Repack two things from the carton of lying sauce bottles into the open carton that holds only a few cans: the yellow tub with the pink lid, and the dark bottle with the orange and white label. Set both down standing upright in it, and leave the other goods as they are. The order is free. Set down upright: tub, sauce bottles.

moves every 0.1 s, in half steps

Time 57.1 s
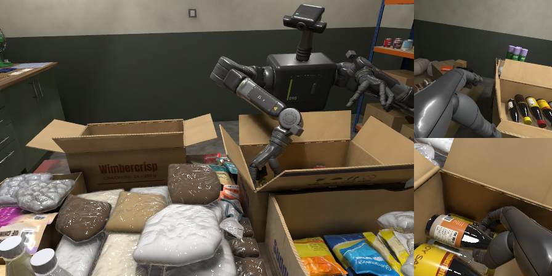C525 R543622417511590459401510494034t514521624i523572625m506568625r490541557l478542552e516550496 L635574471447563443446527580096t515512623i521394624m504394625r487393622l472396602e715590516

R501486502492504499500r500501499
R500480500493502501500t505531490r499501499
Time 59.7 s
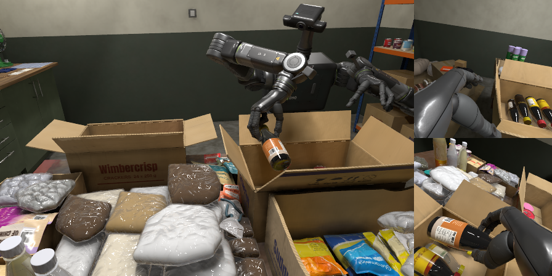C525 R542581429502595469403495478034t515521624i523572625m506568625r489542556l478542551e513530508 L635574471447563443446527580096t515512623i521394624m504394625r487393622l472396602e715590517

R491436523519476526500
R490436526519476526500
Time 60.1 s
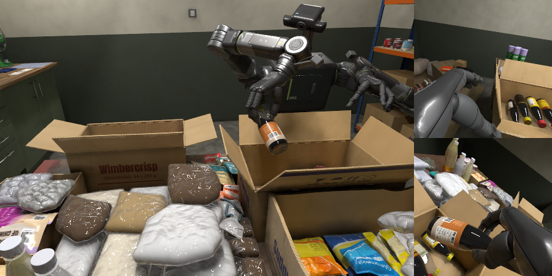C525 R539569434489598482410482460034t515521624i523572625m506568625r489542556l478542551e514523512 L635574471447563443446527580096t515512623i521394624m504394625r487393622l472396602e715590517

R465440552519476526500
R453444565519476526500
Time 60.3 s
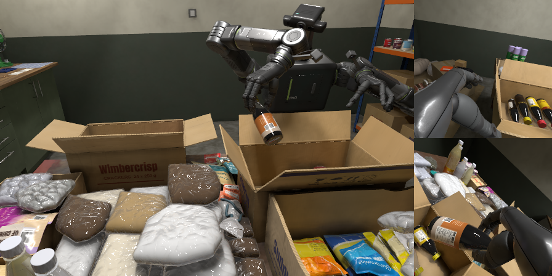C525 R536563439481597488416478451034t515521624i523572625m506568625r489542556l478542551e512521516 L635574471447563443446527580096t515512623i521394624m504394625r487393622l472396602e715590517

R445448574520476525500
R436452579520476525500t502532489i499485496m499486495r500501500e443500563
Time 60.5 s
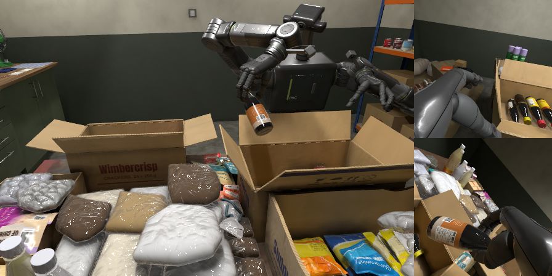C525 R530558447473596493422474442034t515521624i523572625m506568625r489542556l478542551e507519522 L635574471447563443446527580096t515512623i521394624m504394625r487393622l472396602e715590517

R429454577520476525500e441506567
R418464570520476525500e443506576
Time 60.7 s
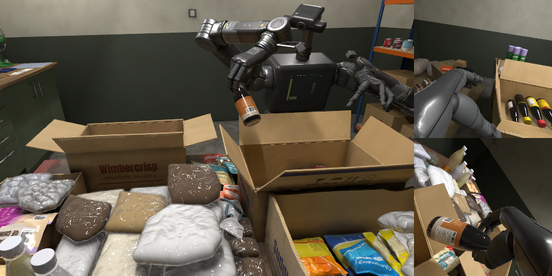C525 R522554455465594497430472434034t515521624i523572625m506568625r490543556l478542551e501520529 L635574471447563443446527580096t515512623i521394624m504394625r487393622l472396602e715590517

R409474560520478525500e450504583
R399486547518480522500e448516579
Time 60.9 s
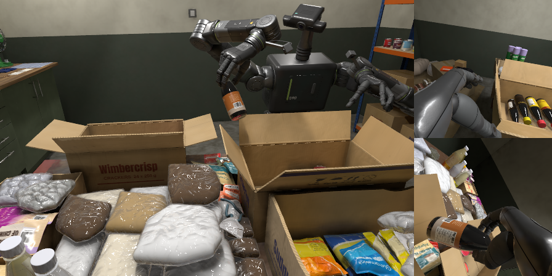C525 R513551461457591501438472427033t514521624i524572625m506568625r490543556l478542551e495520538 L635574471447563443446527580096t515512623i521394624m504394625r487393622l472396602e715590517

R392496532517482520500
R389506519514482520500
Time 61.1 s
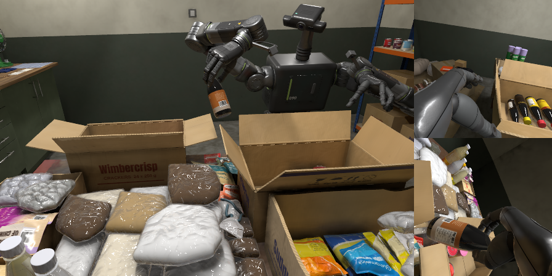C525 R504551464453588503444472422033t514521624i524572625m506568625r490543556l478542551e490524545 L635574471447563443446527580096t515512623i521394624m504394625r487393622l472396602e715590517

R390514511512484518500
R387516508512484518500
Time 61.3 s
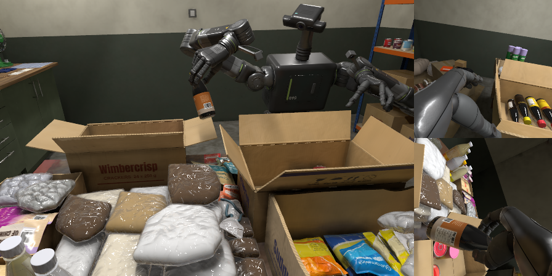C525 R489552466446584504452473417033t514521624i524572625m506568625r490543556l478542551e484531549 L635574471447563443446527580096t515512623i521394624m504394625r487393622l472396602e715590517

R388514509513486515500
R388514509513484515500
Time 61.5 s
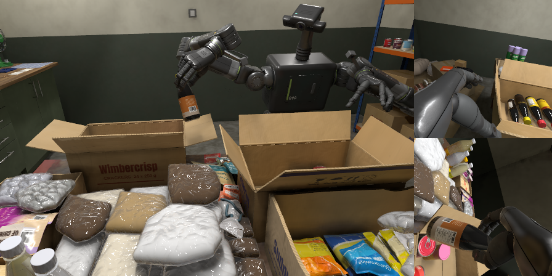C525 R477554466441580505458475413033t514521624i524572625m506568625r490543556l478542551e479539553 L635574471447563443446527580096t515512623i521394624m504394625r487393622l472396602e715590517

R388514509512484518500
R387514508512484518500
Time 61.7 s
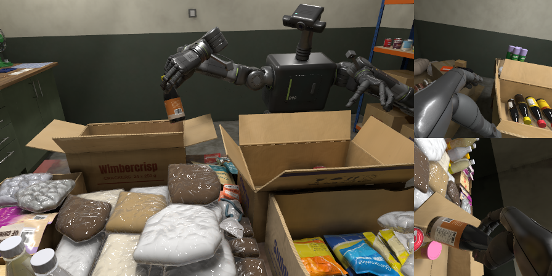C525 R465556467436577505464477410033t514522624i524572625m506568625r490543556l478542551e475549555 L635574471447563443446527580096t515512623i521394624m504394625r487393622l472396602e716590517

R387516508512486518500
R390516508512484518500
